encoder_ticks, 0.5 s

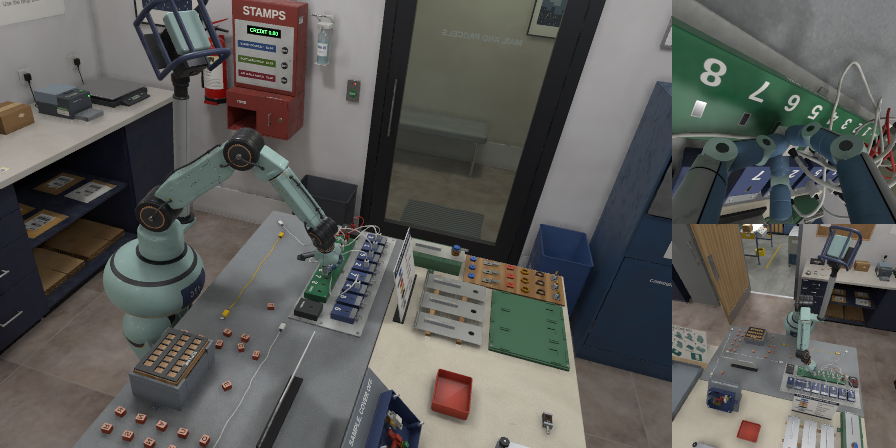R joints -9 39 98 42 42 -115, 517 201 945, 1 47 -88, -2 88 47, 5, tips 0 -5 142, 12 3 145, -13 3 145. Torso joints 315. Base. Camera 882 -1197 2023, -21 82 -53, 95 29 8
1945,2486,3159,2525,2530,744,5,0,-5,142,12,3,145,-13,3,145,315,0,0,2048

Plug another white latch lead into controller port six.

1957,2506,3158,2573,2537,690,12,0,0,139,-21,-6,121,20,-5,121,315,0,0,2048
